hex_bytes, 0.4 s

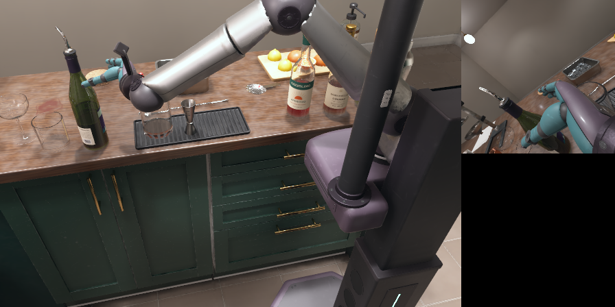R -345 489 893, -92 26 29, 30 0 95, 96, tips 15 -12 123, 21 106 124, 4 106 125, -13 107 122, -28 104 102. Camera 740, 0 65 76, 100 0 0

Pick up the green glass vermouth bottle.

5BA7E2ABD800800800000800800800800800800800800800800800800800800800
